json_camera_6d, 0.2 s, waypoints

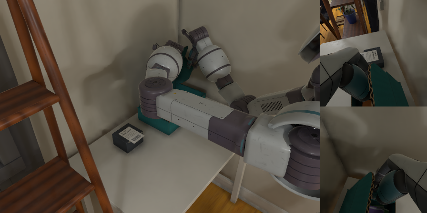R 181 -245 1622, -40 71 59, 70 -17 69, 0, tips 22 51 153, 30 69 154, 6 74 154. L -38 -81 1418, -11 51 85, 50 -71 49, 0, tips 22 -46 152, 30 -65 154, 6 -68 153. Base. Camera 999, -1 -81 -58
{"right": {"position": [0.181, -0.245, 1.622], "rotation": [-0.589, -0.686, 0.427, 0.703, -0.174, 0.689], "gripper": 0.000, "thumb": [0.022, 0.051, 0.153], "index": [0.030, 0.069, 0.154], "middle": [0.006, 0.074, 0.154]}, "left": {"position": [-0.038, -0.081, 1.418], "rotation": [-0.861, -0.478, 0.176, 0.497, -0.713, 0.494], "gripper": 0.000, "thumb": [0.022, -0.046, 0.152], "index": [0.030, -0.065, 0.154], "middle": [0.006, -0.068, 0.153]}, "base": [0.000, 0.000, 0.000]}

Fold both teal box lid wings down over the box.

{"right": {"position": [0.178, -0.241, 1.623], "rotation": [-0.563, -0.700, 0.439, 0.716, -0.148, 0.683], "gripper": 0.000, "thumb": [0.026, 0.060, 0.150], "index": [0.029, 0.062, 0.151], "middle": [0.006, 0.072, 0.153]}, "left": {"position": [-0.036, -0.080, 1.422], "rotation": [-0.878, -0.456, 0.148, 0.465, -0.735, 0.493], "gripper": 0.000, "thumb": [0.025, -0.056, 0.149], "index": [0.029, -0.062, 0.152], "middle": [0.006, -0.065, 0.152]}, "base": [0.000, 0.000, 0.000]}
